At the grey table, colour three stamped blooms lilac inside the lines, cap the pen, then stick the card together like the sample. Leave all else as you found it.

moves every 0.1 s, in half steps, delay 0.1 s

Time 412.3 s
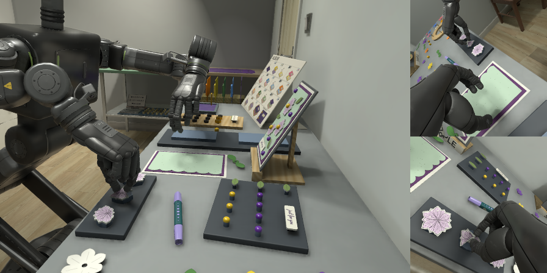C519 R460569379503600499599497489000t515537623i516558625m506545565r490542558l479541552e360524356 L485557446500600500534500594049t515485625i524421625m506421626r490460566l478461559e482529541

Rt500500499i500500499l500501499
R499506506t500500499i500501500
R497508505t500498500i500502500
R497508505
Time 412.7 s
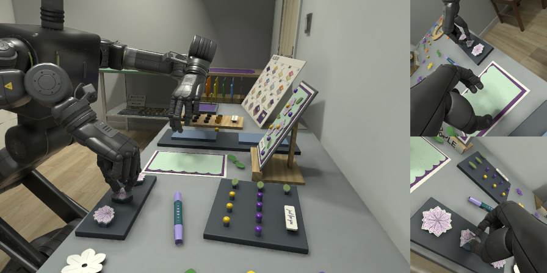C519 R460570379503600499599497489002t514535623i516559624m507545563r490542556l478542552e360525356 L485557446500600500534500594049t515485625i524421625m506421626r490460566l478461559e482529541

hold
hold
R498504504t502502500i501495499m500499510r500498509l501497507
R497500501t503510497i502488496m500499507r500498506l501498505
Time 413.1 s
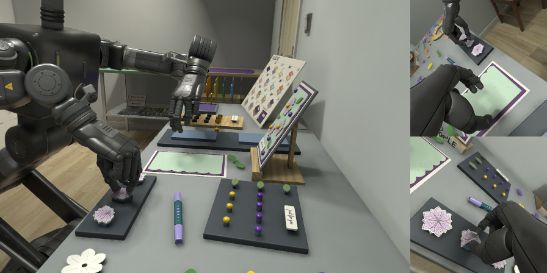C519 R460570380503600500599497489004t514534623i516562625m507544565r490542558l479541553e360525356 L485557446500600500534500594049t515485625i524421625m506421626r490460566l478461559e482529540

R497496501t503516495i503482494m500500503r500500502l500499502
Rm500500497r500500497l500500498
R498492504t501508498i501493498r500500497l501501498
R498492504t500502500i499499500m500500497r500501498l501501498
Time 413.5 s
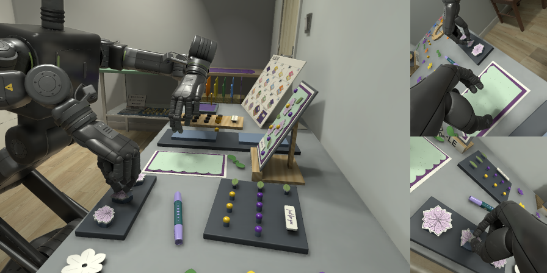C519 R460570379502600500599498489000t515539622i517556624m507544568r490541560l479540555e360525356 L485557446500600500534500594049t515485625i524421625m506421626r490460566l478461559e482529541

Rm500501499r499501500l500501499
Ri500498500m500500501l500500501
Rt501504499r500500502
Ri501496499r500500501
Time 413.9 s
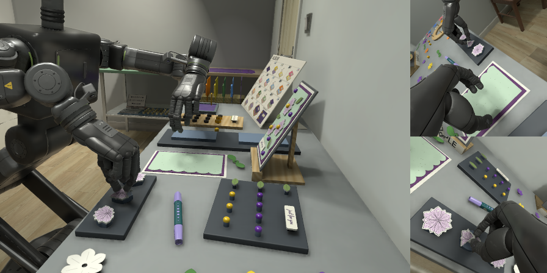C519 R460569380502600500599498490000t515537623i516557625m507544567r490541560l479541554e360524356 L485557446500600500534500594049t515485625i524421625m506421626r490460566l478461559e482529541

Rl500500499
Rt501505499m500501499r500500499
Rr500500498
hold
